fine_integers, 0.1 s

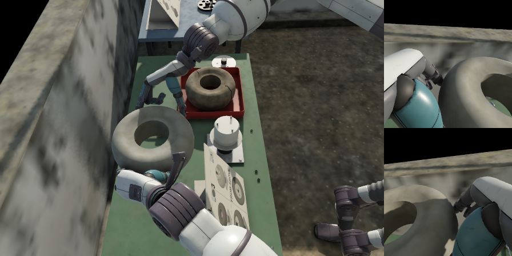R 895 -61 355, 2 66 -75, 100 -3 0, 85, tips 19 -15 150, 21 128 153, 8 55 93. L 897 154 356, 2 -65 -76, -100 -4 1, 83, tips 17 14 150, 22 -126 154, 9 -54 93. Base. Camera 705 510 1043, 10 -60 -80, -99 -10 -4
89498,-6077,35512,-18391,-17786,-6910,8536,1862,-1456,14992,2112,12781,15322,849,5459,9285,89666,15357,35553,18515,-17700,6731,8317,1662,1356,15035,2190,-12604,15386,874,-5398,9327,0,0,0

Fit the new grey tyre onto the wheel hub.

89210,-4908,35693,-18150,-17891,-6904,7017,2832,-688,15190,2811,10986,15720,851,5460,9261,89473,14301,35652,18297,-17791,6770,6825,2691,730,15224,2772,-11018,15786,875,-5402,9356,-36,-152,1
